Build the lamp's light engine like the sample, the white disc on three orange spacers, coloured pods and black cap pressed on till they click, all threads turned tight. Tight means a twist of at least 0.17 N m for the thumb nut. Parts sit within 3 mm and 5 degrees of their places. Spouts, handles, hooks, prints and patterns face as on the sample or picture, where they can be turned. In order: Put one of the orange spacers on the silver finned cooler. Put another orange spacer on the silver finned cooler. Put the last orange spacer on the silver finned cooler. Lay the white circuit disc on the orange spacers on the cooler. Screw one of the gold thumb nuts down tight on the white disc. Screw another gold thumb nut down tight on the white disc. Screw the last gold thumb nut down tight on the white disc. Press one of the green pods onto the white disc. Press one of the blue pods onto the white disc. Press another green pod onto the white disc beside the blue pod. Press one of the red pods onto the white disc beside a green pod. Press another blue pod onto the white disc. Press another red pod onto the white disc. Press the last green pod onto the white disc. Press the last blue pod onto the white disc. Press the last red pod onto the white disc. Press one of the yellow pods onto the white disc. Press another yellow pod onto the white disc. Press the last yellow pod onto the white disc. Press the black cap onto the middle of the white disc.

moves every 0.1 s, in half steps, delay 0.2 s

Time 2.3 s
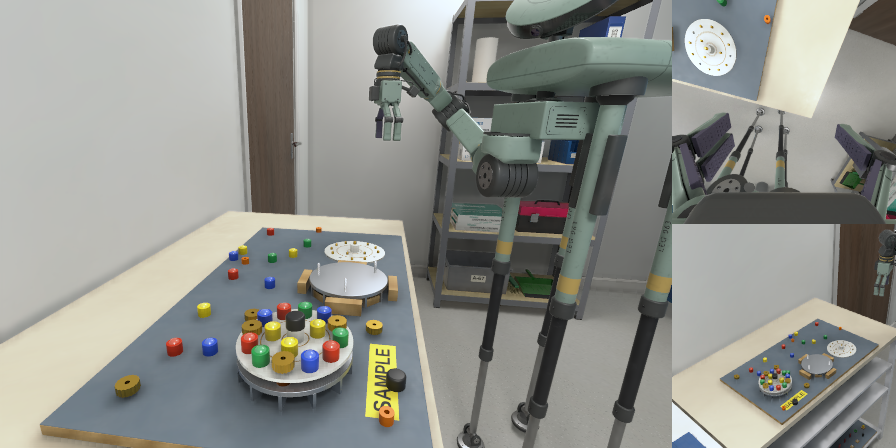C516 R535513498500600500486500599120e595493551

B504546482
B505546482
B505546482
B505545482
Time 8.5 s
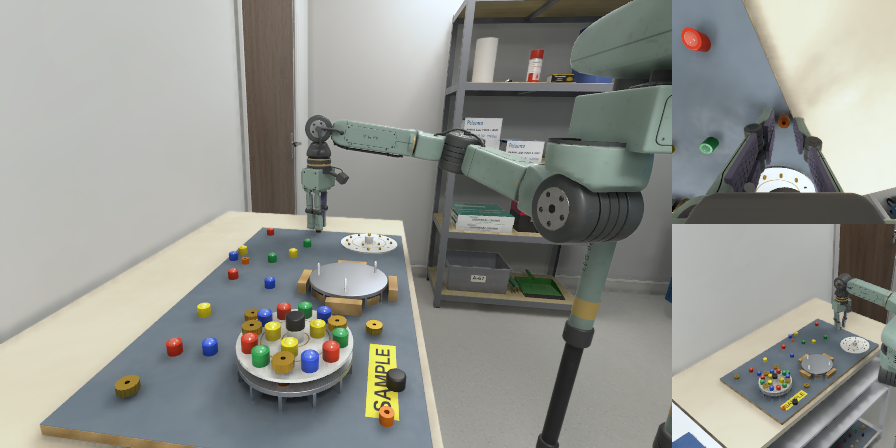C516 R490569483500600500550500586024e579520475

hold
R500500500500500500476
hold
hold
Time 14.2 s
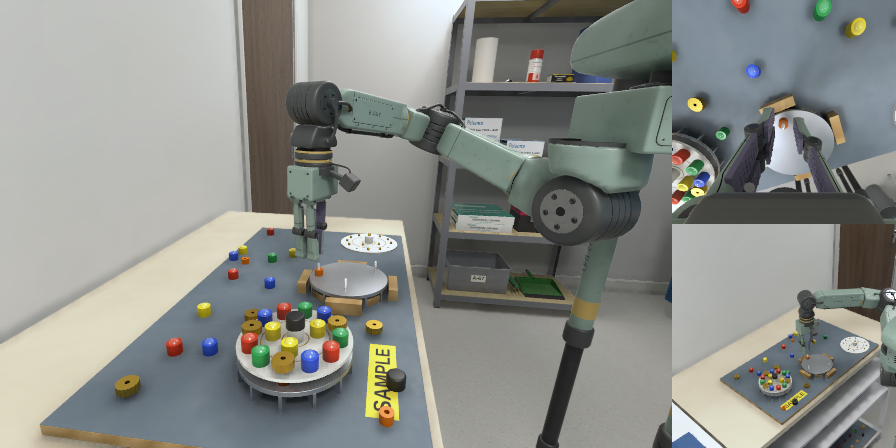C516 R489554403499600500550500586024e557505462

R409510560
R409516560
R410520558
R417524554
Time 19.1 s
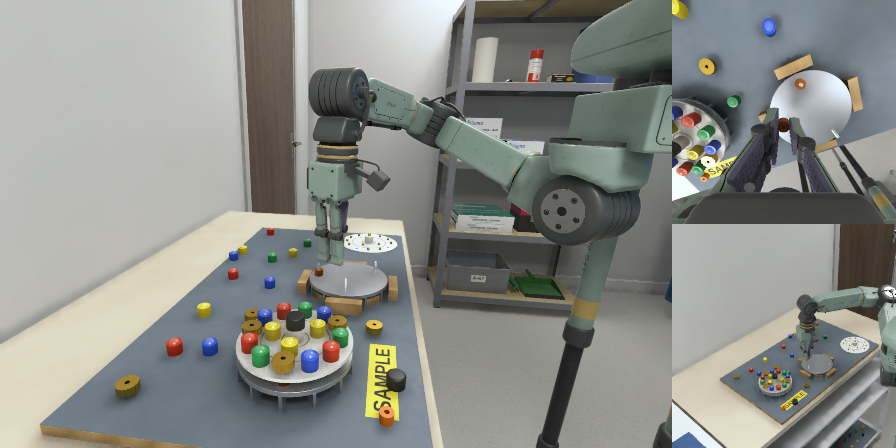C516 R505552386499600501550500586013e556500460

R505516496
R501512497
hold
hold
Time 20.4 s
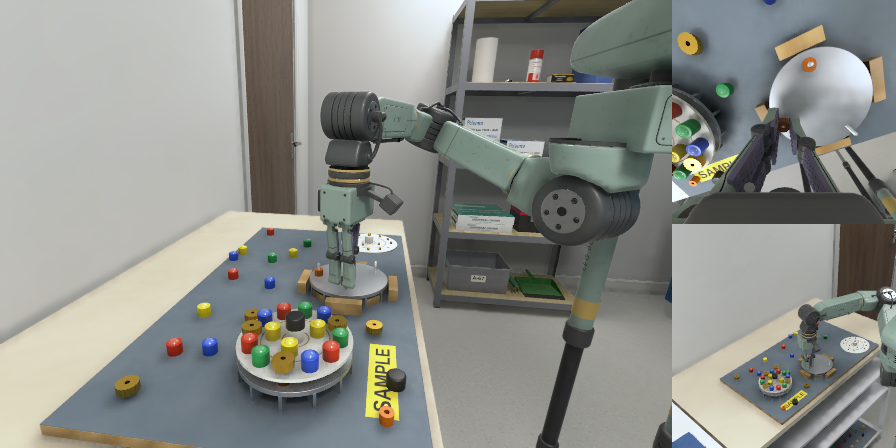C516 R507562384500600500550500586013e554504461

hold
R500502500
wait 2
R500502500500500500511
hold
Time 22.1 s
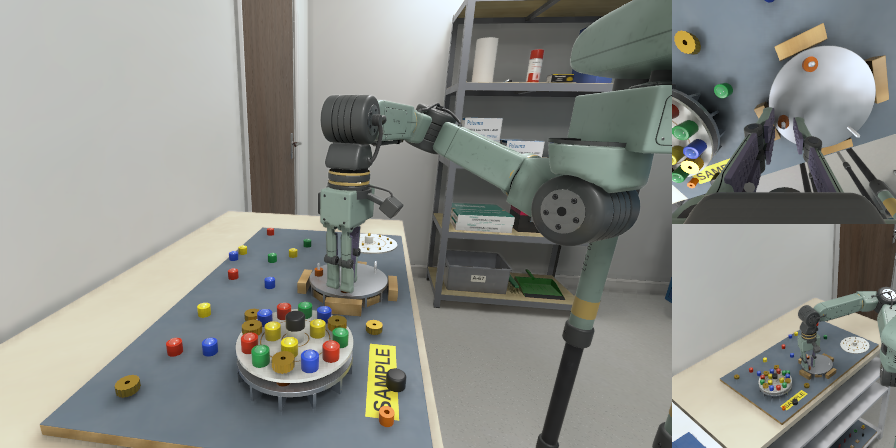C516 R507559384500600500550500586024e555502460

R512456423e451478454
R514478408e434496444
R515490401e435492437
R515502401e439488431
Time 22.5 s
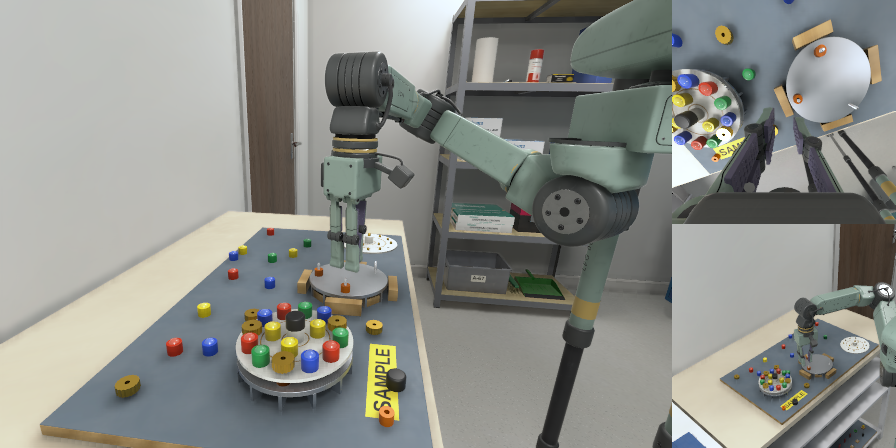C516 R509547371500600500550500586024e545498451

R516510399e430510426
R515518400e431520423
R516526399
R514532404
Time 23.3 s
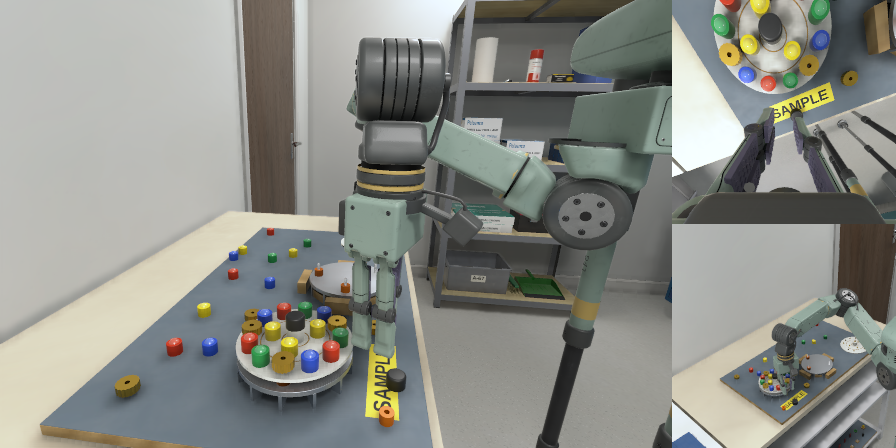C516 R515554332500600501550499586024e524498421

R501528488
R499518498
R500510500
R501506502
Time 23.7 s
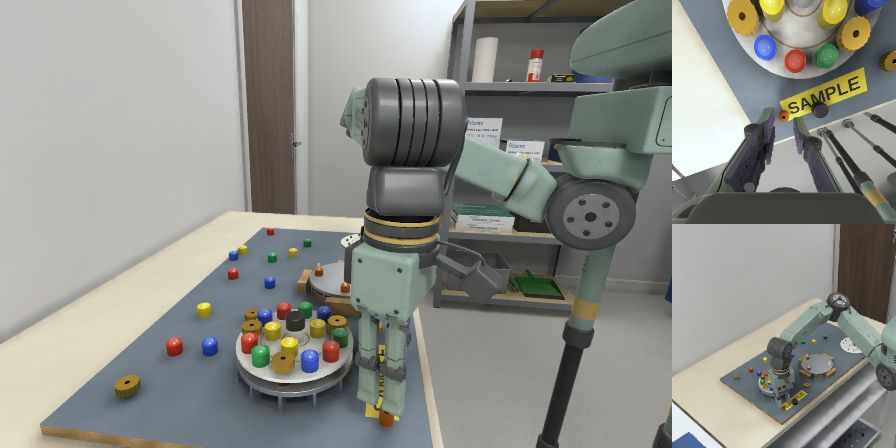C516 R516563324500600500550500586024e520501414

R501502502
hold
hold
R500514500
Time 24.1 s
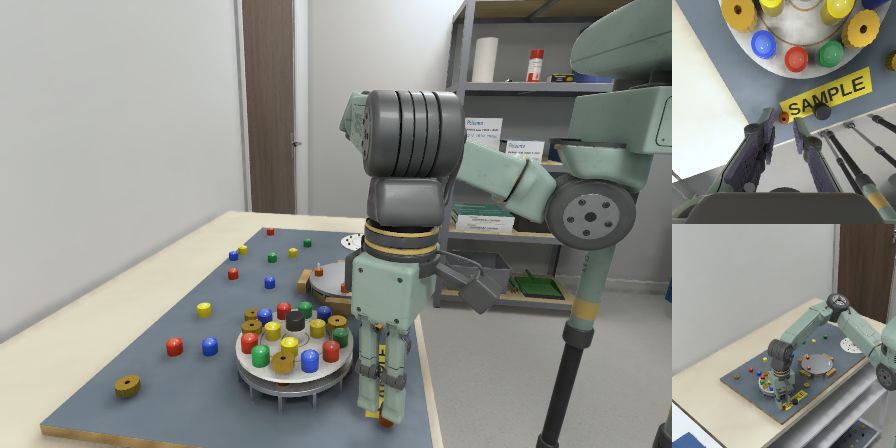C516 R516564324500600500550500586024e520502415

R500528500
R500530500
R500522500
hold
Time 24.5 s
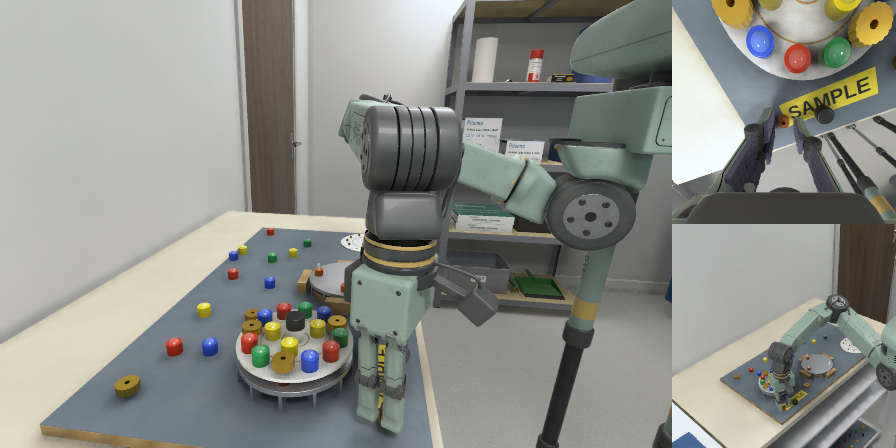C516 R516568324500600500550500586024e519503415

hold
R500500500
hold
R500500500500500500476
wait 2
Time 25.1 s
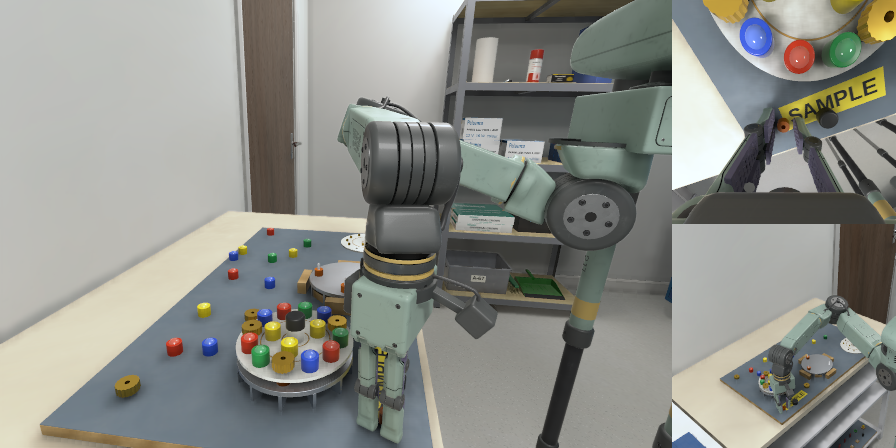C516 R516570325500600500550500586024e519504415

hold
hold
hold
hold
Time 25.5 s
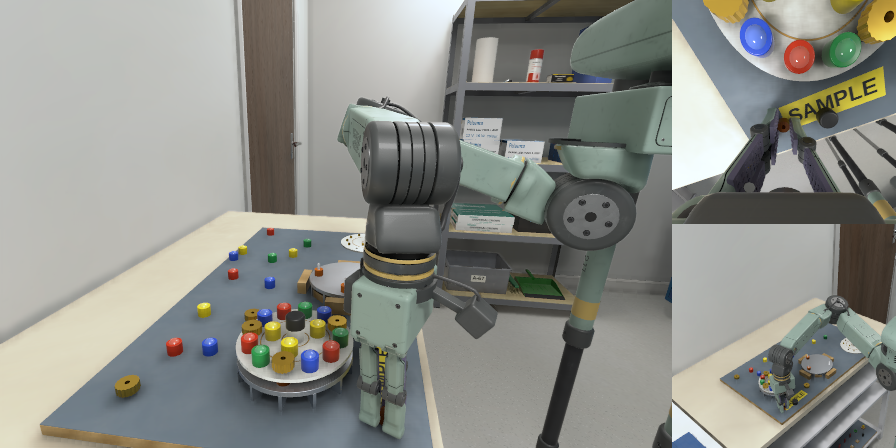C516 R516570324500600500550500586013e519504415

hold
hold
hold
R501484506
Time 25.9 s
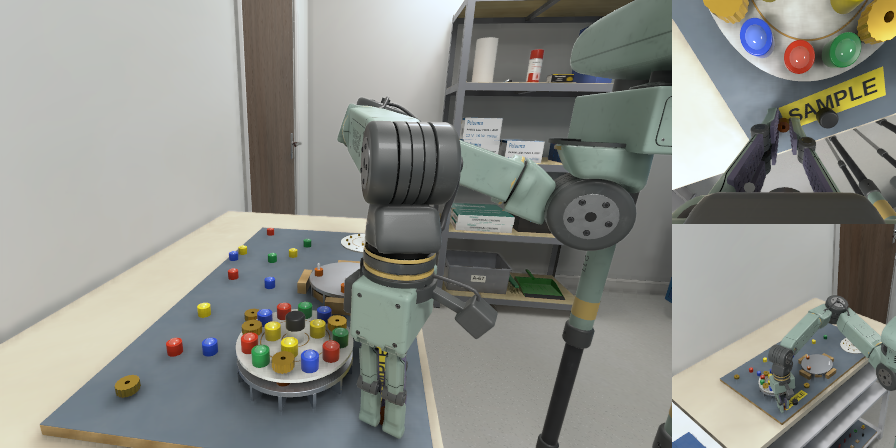C516 R516570324500600500550500586013e519504415

R500466515
R502450543
R504446573
R506452593
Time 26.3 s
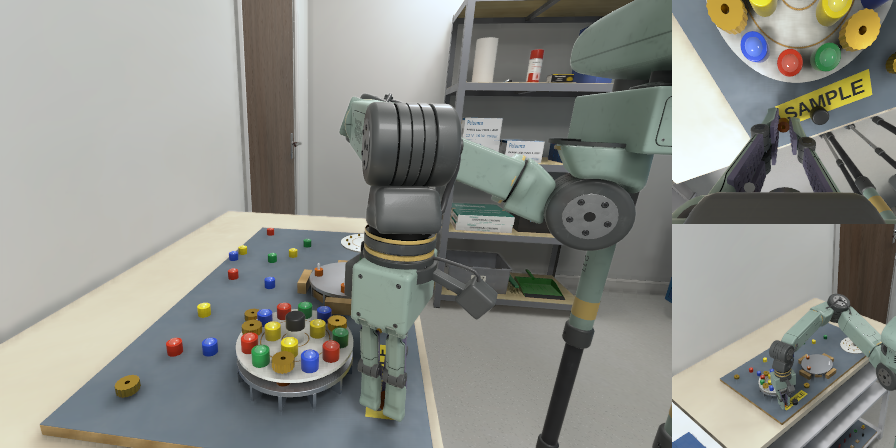C516 R517563329500600500550500586013e521501419

R508462602
R507472604
R506480607
R507486609
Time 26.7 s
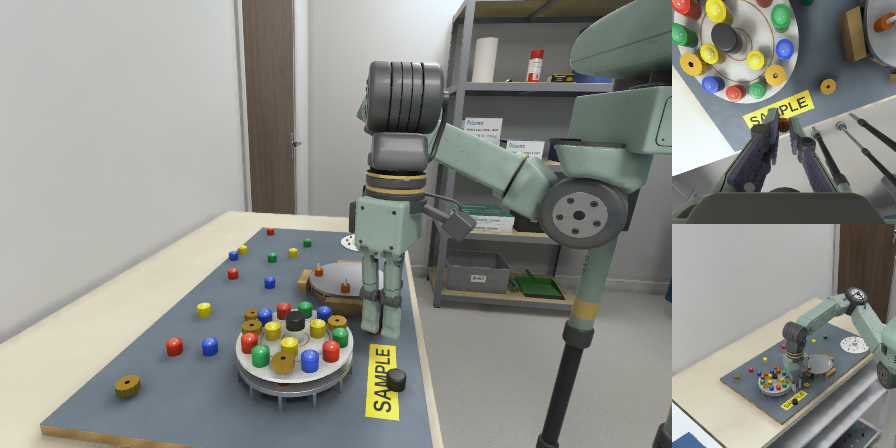C516 R518555350499600499550501586013e533501439

R507488610
R507490609
R507494610
R507498610e598510564
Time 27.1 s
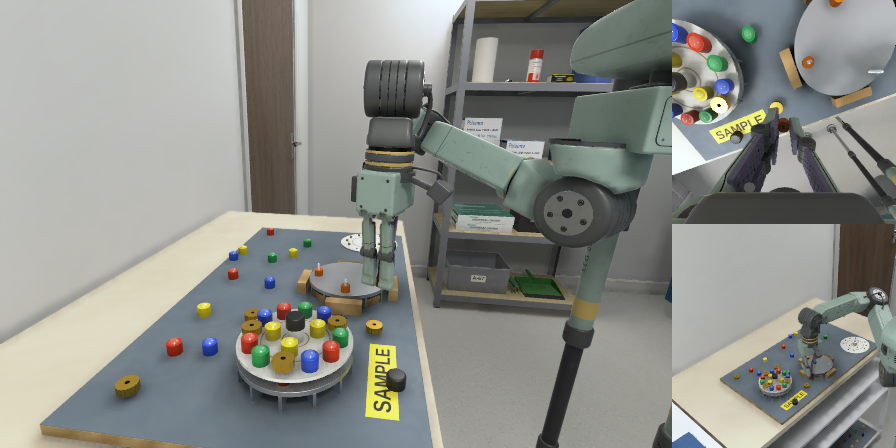C516 R519552373499600499550501586013e549506457

R507500609e608496555
R505504601e593506542
R503508582e574506529
R501514552e552492514
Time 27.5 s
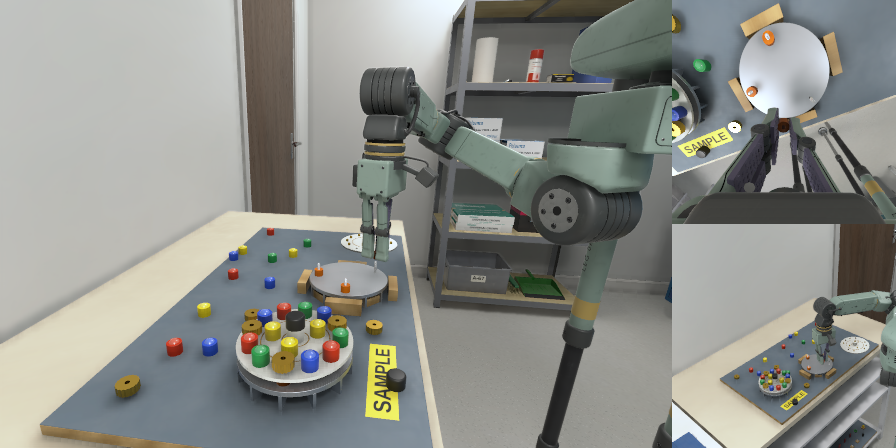C516 R521551396500600499550501586013e570509470

R502516525e534488507
R501516508e514494502
R499512503
hold
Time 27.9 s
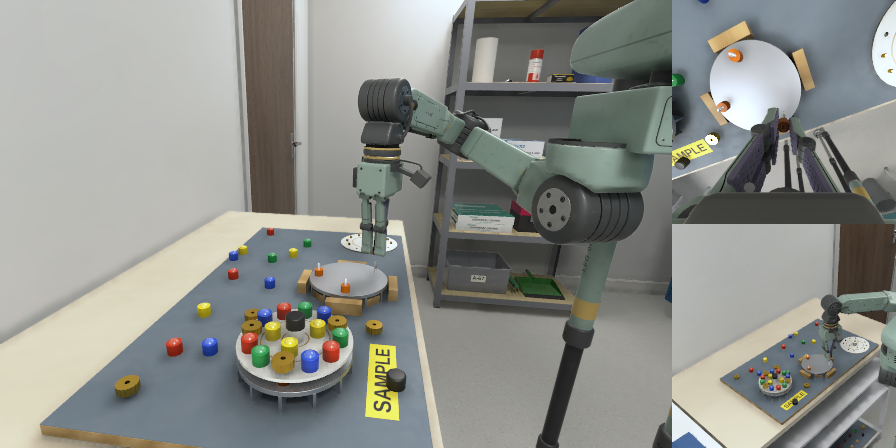C516 R521555403500600500550500586013e578507472

hold
hold
R500508500
R502516499
R501518497
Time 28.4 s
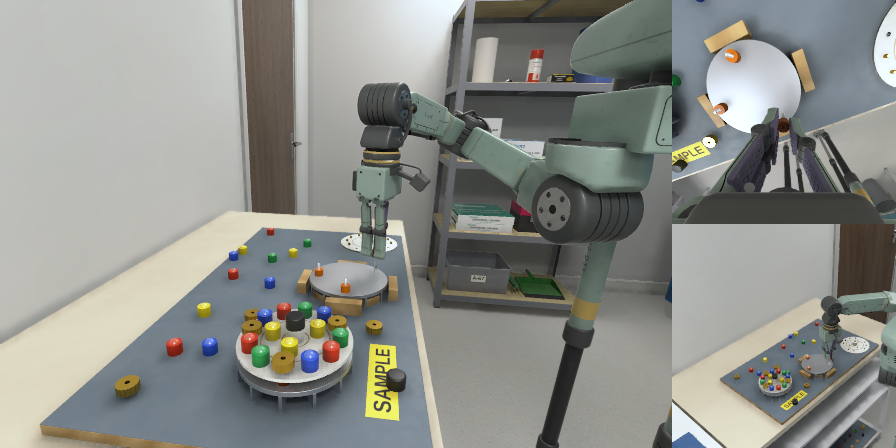C516 R521555403500600500550500586013e578508472

R499518498
R500522500
R500524500
R500520500
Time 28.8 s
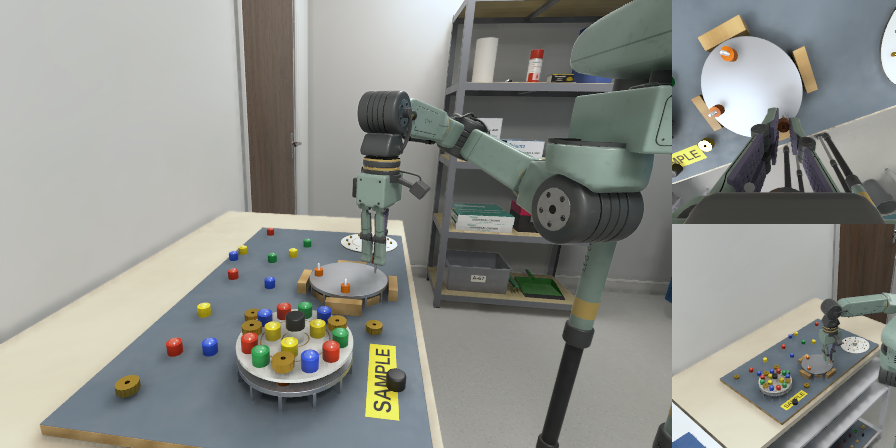C516 R521559403500600500550500586013e578510472

R500514500
R500508500
hold
hold
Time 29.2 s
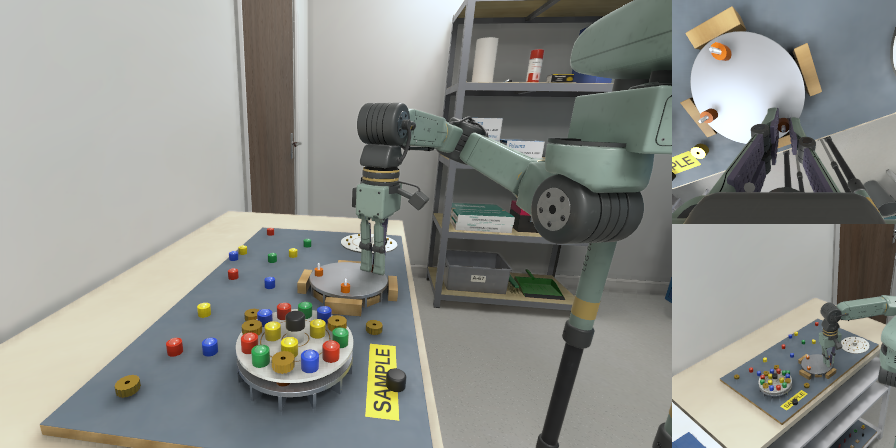C516 R521563403500600500550500586013e578512473

R500500500500500500517
hold
hold
hold
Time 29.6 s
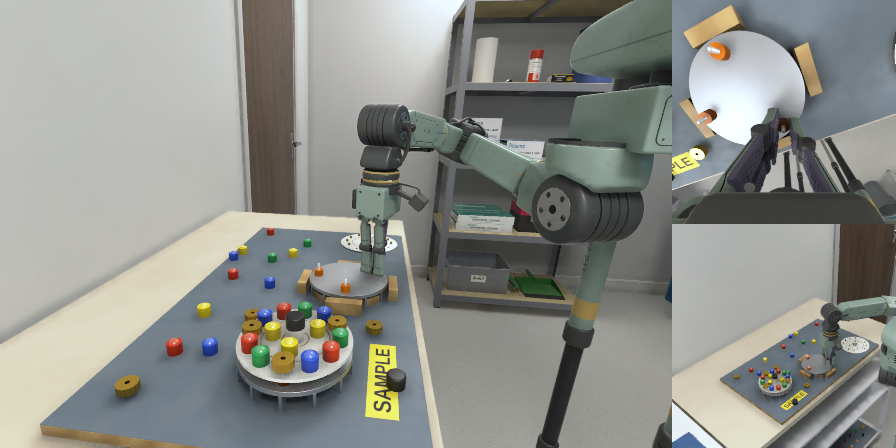C516 R521563403500600500550500586018e578512473

hold
hold
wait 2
R500482500
R499462503
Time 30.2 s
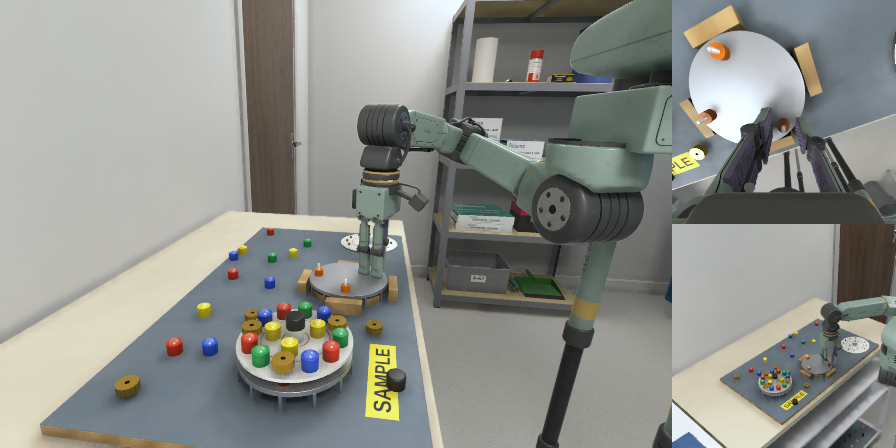C516 R521563403500600500550500586030e578512473

R501444513
R501436528
R502448558e546486506
R503466586e575478506
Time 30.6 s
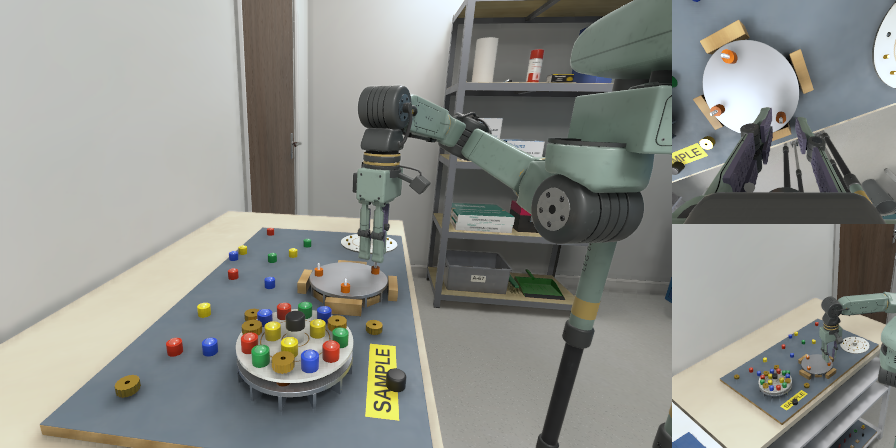C516 R521553406499600500550500586030e580508472

R504486603e583490509
R506502607e574508509
R505514609e571502503
R503520610e564502500
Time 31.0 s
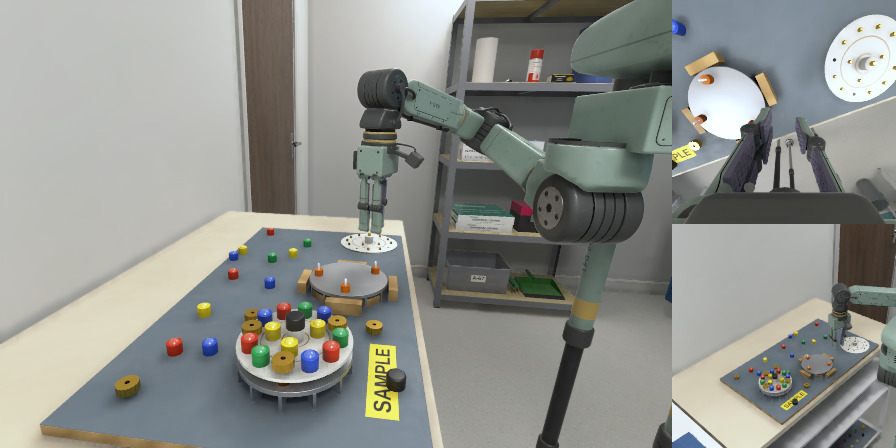C516 R522549426500600500550500586030e596507474

R503524606e547518503
R505530605e542530506
R505534594
R503532575
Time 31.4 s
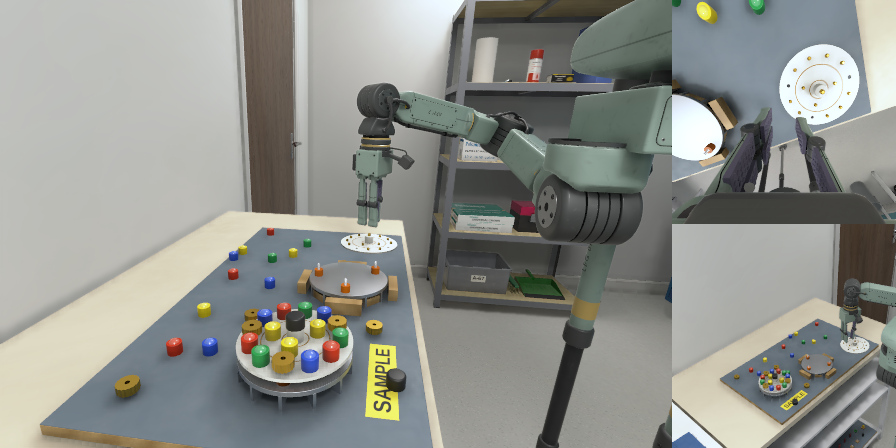C516 R523554449500600499550501586030e608510475

R501528548
R500524524
R499518507
R500512500
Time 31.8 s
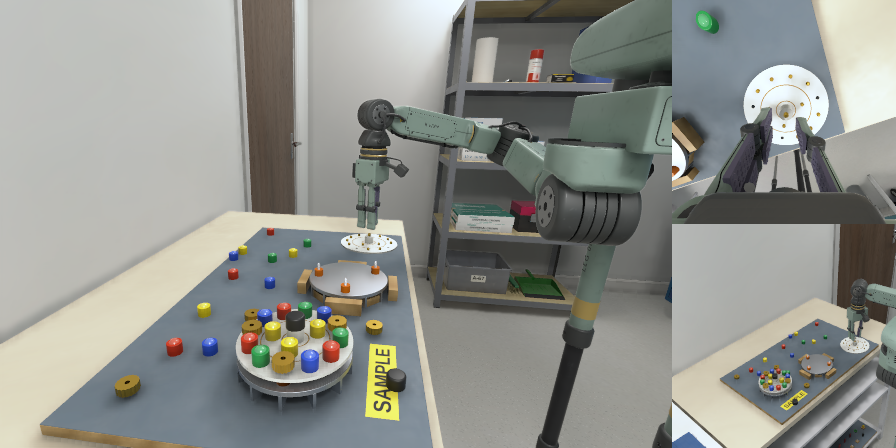C516 R523560461500600499550501586030e611515476

hold
R500502500
hold
hold
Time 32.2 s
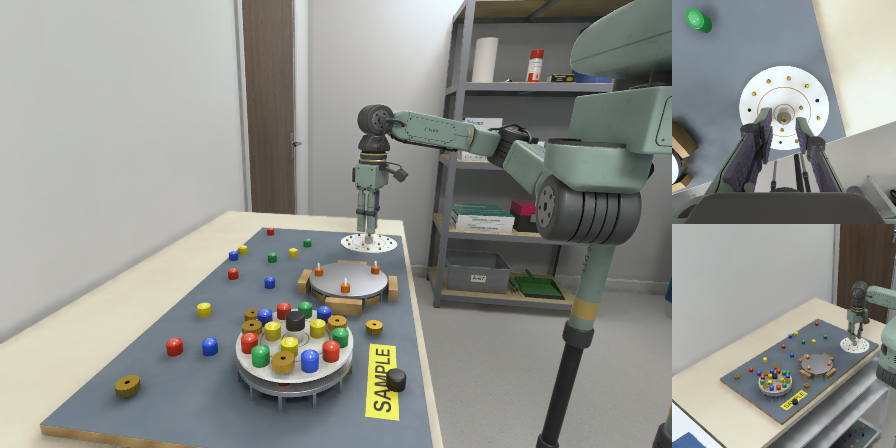C516 R523561461500600500550500586030e611515476

R500516500
R500530500
R500532500
R500522500
R500512500
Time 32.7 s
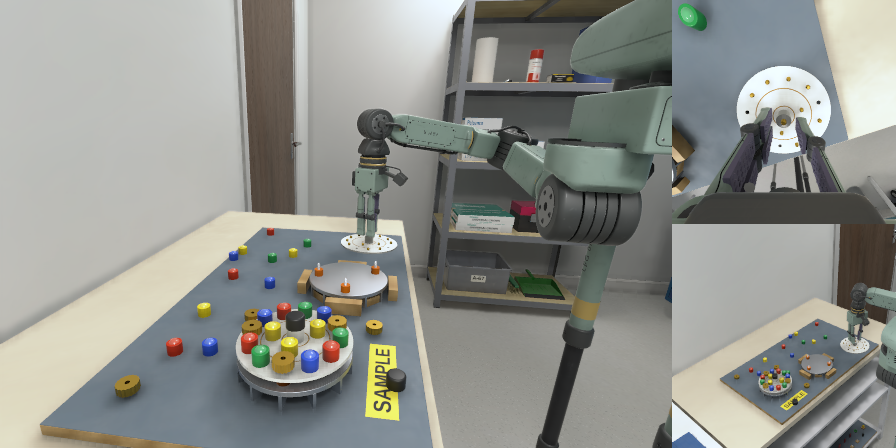C516 R523565461500600500550500586030e611518476

hold
hold
hold
R500500500500500500470
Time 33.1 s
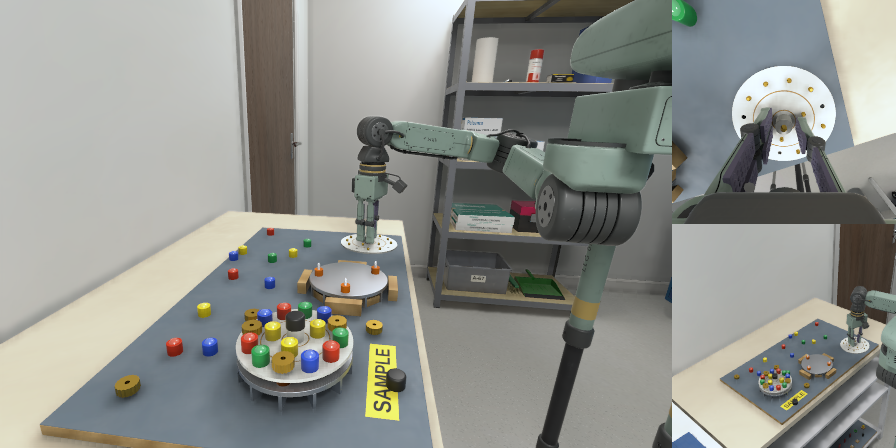C516 R523568461500600500550500586030e611519476

hold
hold
hold
hold
hold
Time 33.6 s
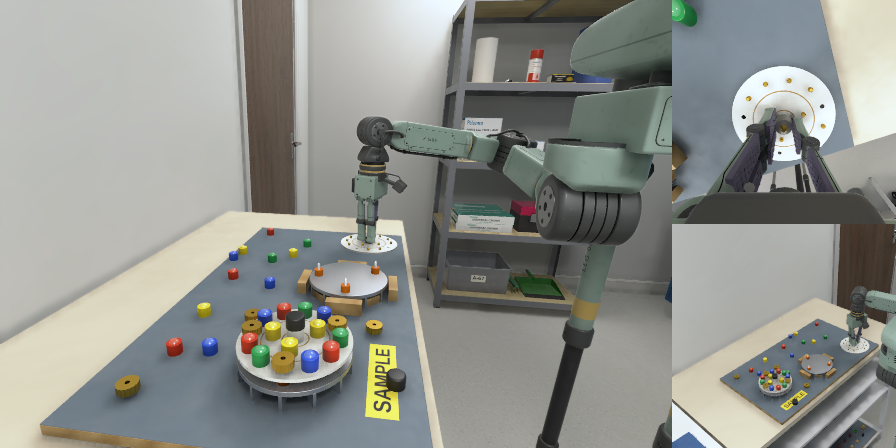C516 R523568461500600500550500586020e611519476

hold
hold
hold
hold
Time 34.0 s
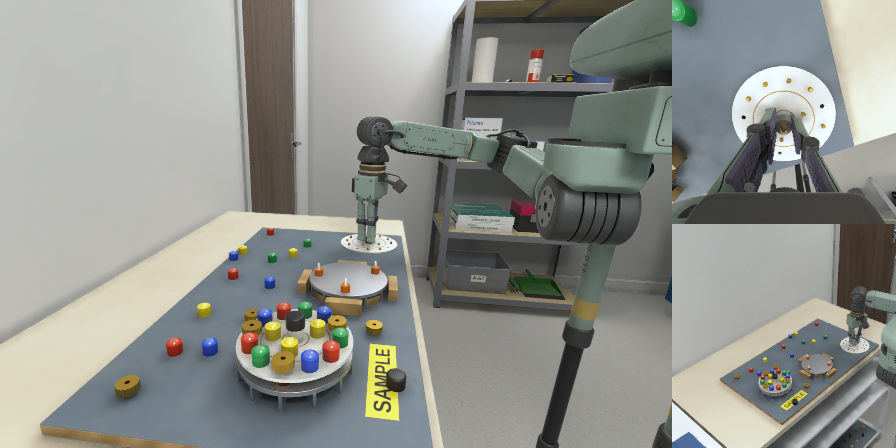C516 R523568461500600500550500586019e611519476

R497490488500506500500
R493480470500514500500
R488470444500526500500
R482464420500536500500
R477464409500542500500
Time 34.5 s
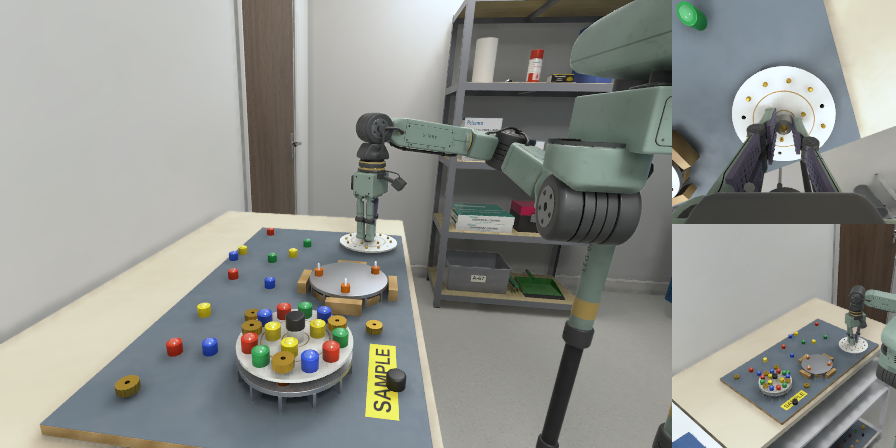C516 R522564454500600500559500580019e609515476

R478466405500546500500
R476466401498548501500
R477470403498548501500
R476472401498548501500
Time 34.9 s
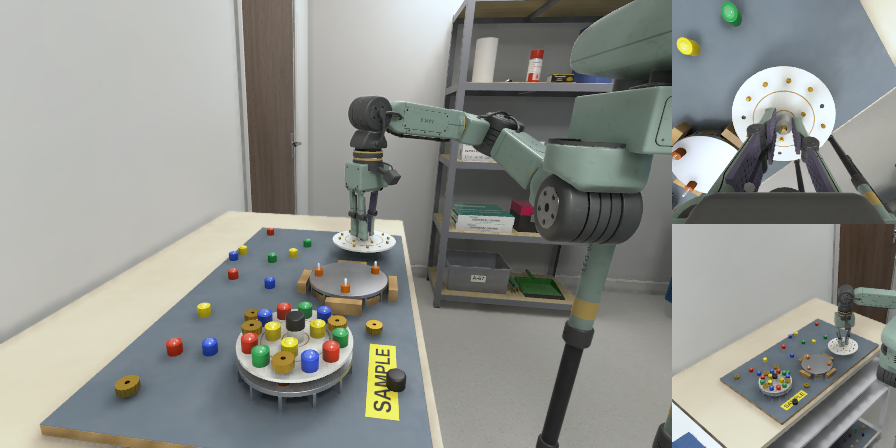C516 R518557437500600501580499560019e600508475

R478474400498548501500e428470480
R478476400498548501500e416496483
R477482403498548501500e414500479
R479490418500542500500e426494476
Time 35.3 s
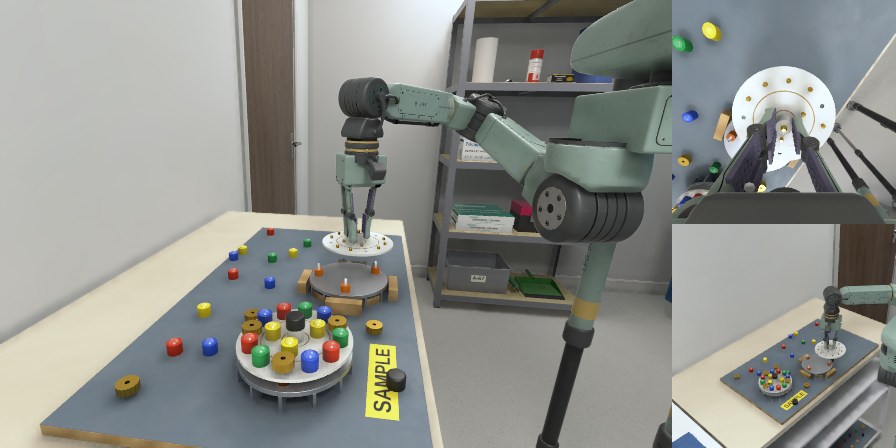C516 R512551412500600501597500524019e581498469

R483498433500534500500e435506481
R491510460498520501500e459518492
R496518482498510501500
R500516496
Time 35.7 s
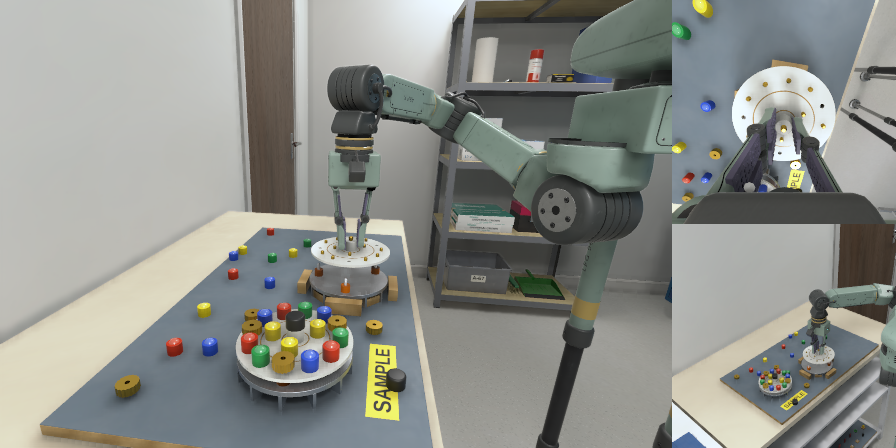C516 R509551398500600501600500500019e568499465

R499510498
hold
hold
R501500502
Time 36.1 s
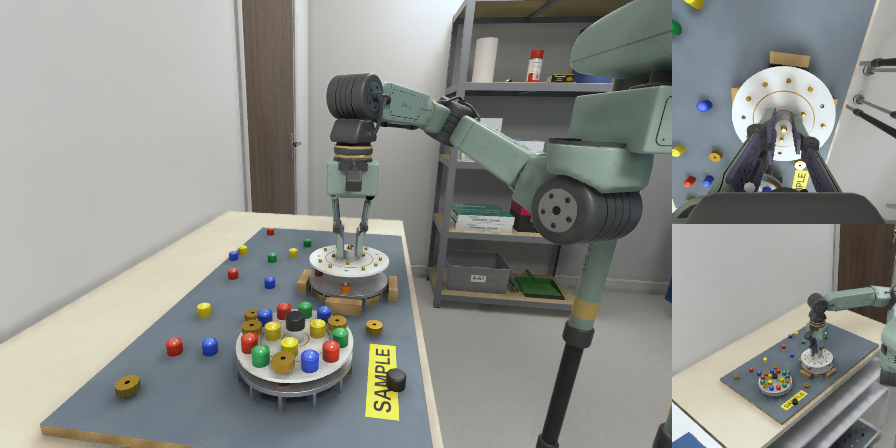C516 R508553397500600500600500498019e567500466

hold
hold
hold
R500506500
R500512500
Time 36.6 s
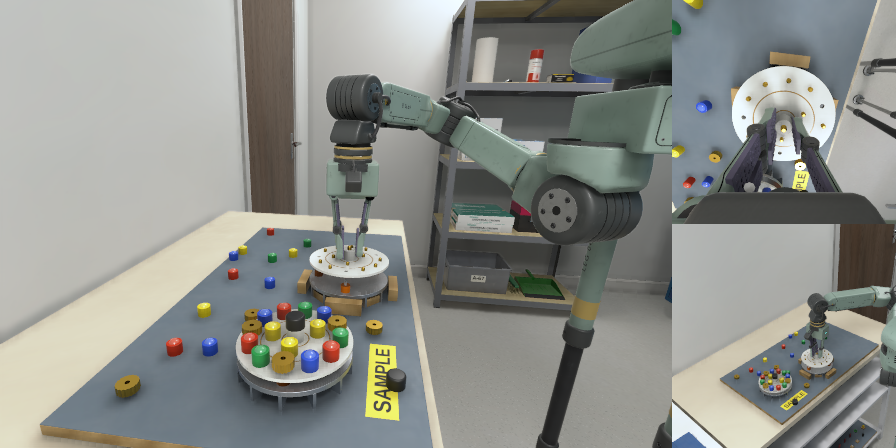C516 R509553398500600500600500498019e567500466

R500516500
R500514500
R500512500
R500512500
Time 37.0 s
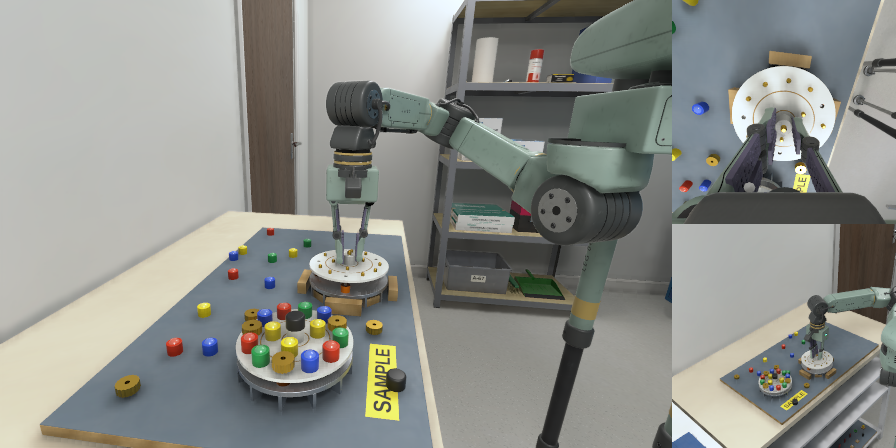C516 R508556398500600501600500498019e567502466

R500510500
R500506500
hold
hold
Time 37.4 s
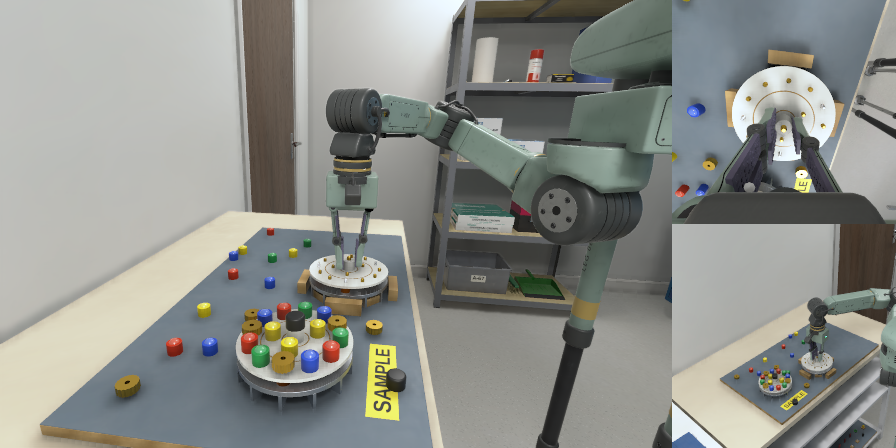C516 R508558398500600500600500498019e567503466

R500500500500500500513
hold
hold
hold
hold
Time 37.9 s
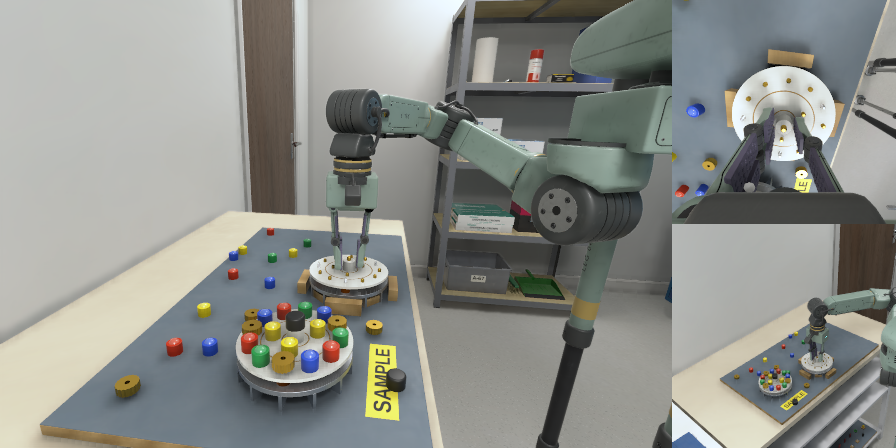C516 R508558398500600500600500498028e567503466

hold
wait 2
R501482497
R502462495500496500500
R506454478500478500500
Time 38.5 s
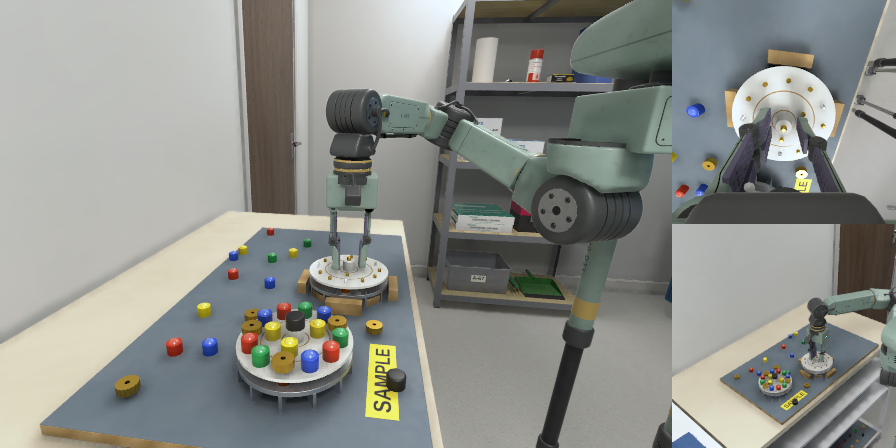C516 R509557397500600500600500498033e567502466

R510458458500458500500
R516478432500432500500
R522502412500410500500
R524528402499400498500
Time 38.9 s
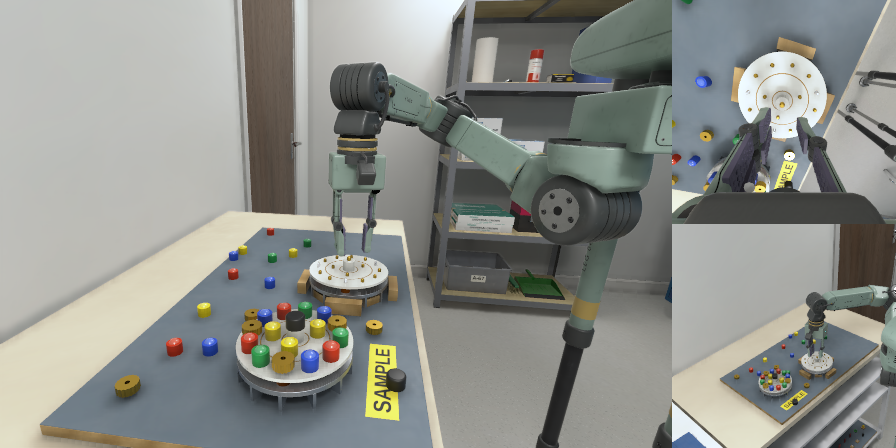C516 R511549389499600500596500528033e561501463

R523544403499402498500
R520548421500420500500
R516546438500436500500
R510536463500462500500
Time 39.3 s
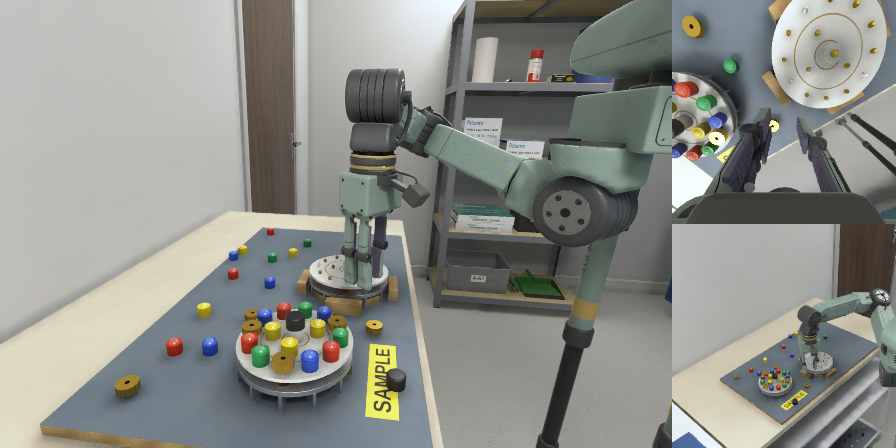C516 R515555371500600500561500579033e548506456

R505528482498482501500
R502520495
R499512498
R498506501
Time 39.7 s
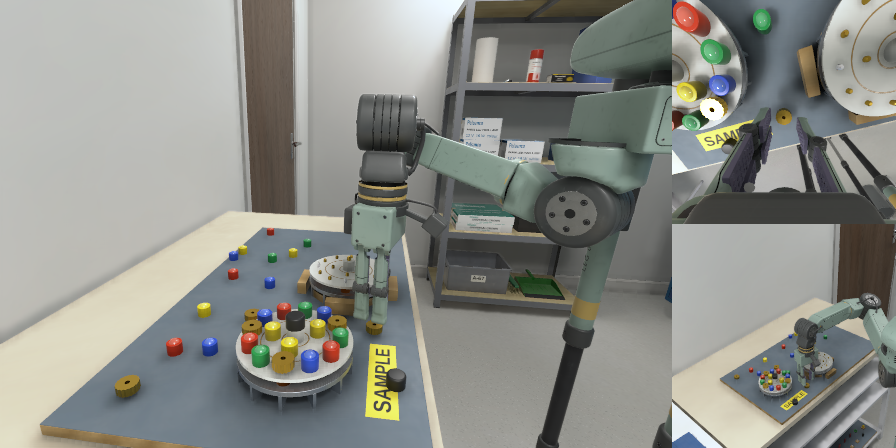C516 R517563364500600500539500592033e539512451

R500502500
hold
hold
R500510500
R501522502
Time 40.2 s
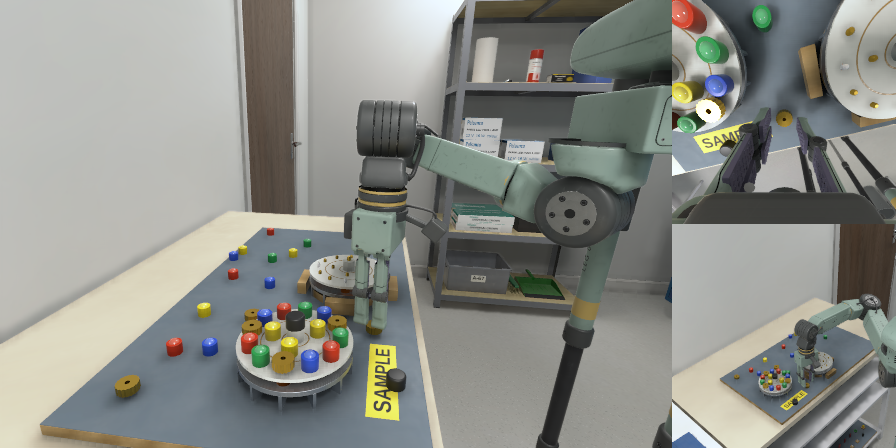C516 R517564364500600500539500592033e539512451

R503522501
R500514500
R500508500
hold
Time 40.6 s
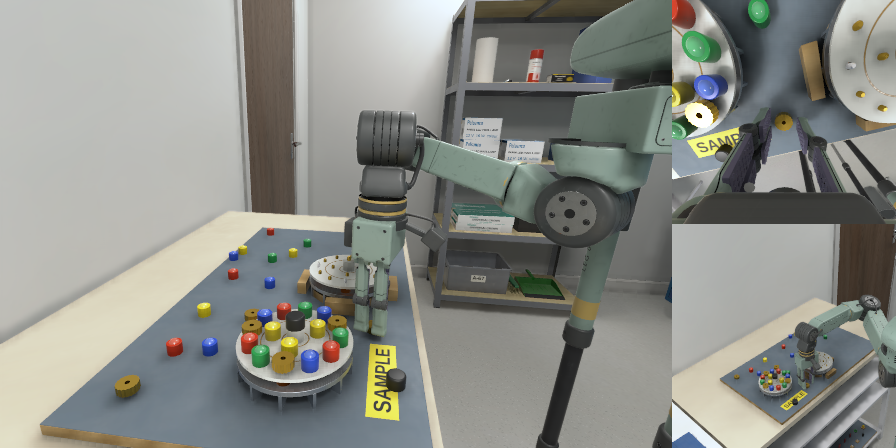C516 R517568364500600500539500592033e539514451

hold
hold
R500500500500500500467
hold
hold
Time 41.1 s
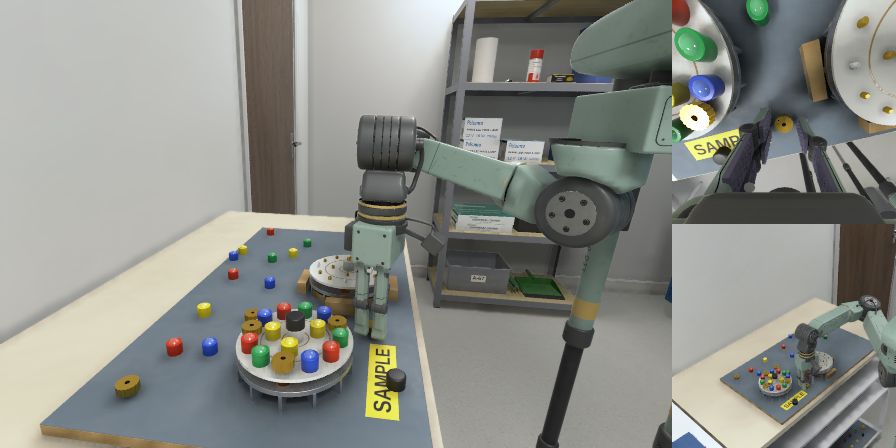C516 R517568364500600500539500592033e539514452

hold
hold
hold
hold
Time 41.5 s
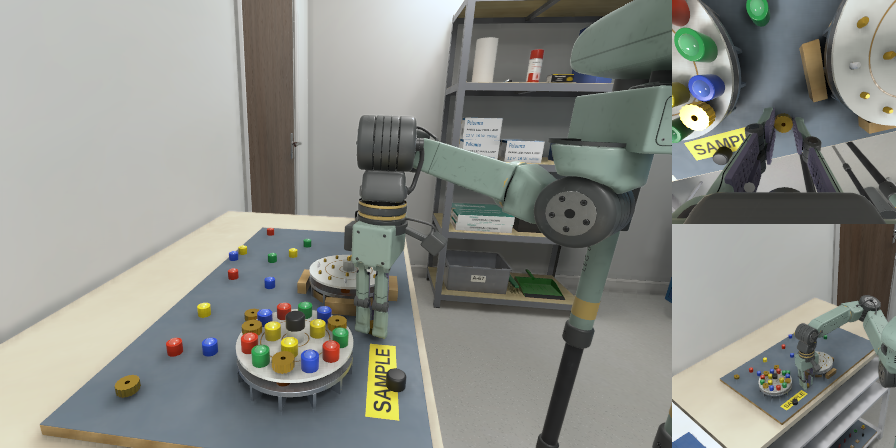C516 R517568364500600500539500592022e539514451

hold
hold
hold
R498484505500490500500
R493466514500476500500
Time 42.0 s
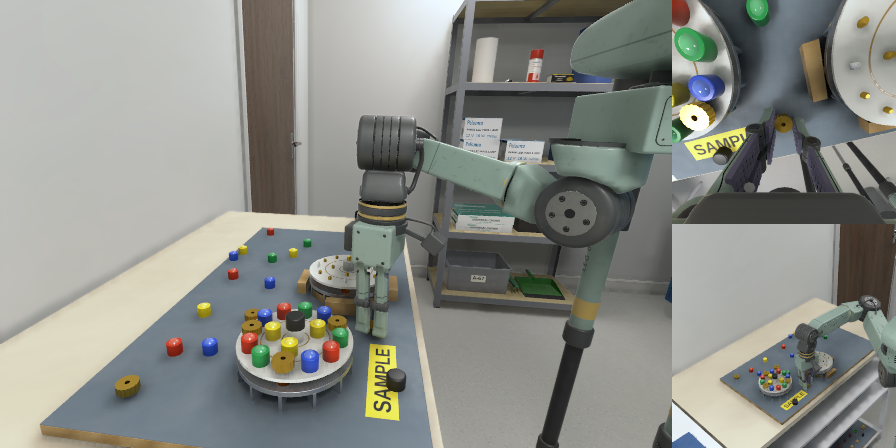C516 R517568364500600500539500592022e539514451

R483452531500446500500
R474446549500418500500e532484523
R469448558502400499500e534488527
R469454559502396499500e528500523
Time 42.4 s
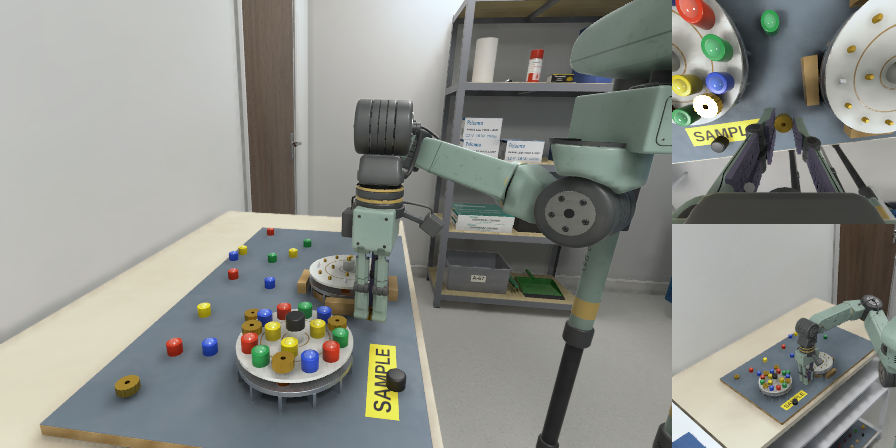C516 R515561369500600499512501599022e543513455

R472468556502402499500e533484520
R475478548500416500500e539466518
R485494531501444502500e525482511
R491510515501470502500e508506508
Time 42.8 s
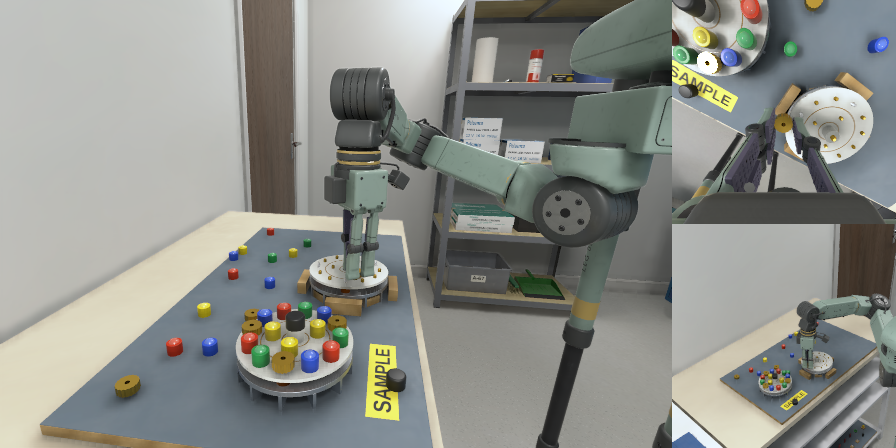C516 R508552381500600500443500582022e550510460

R496516506
R498512501
hold
hold
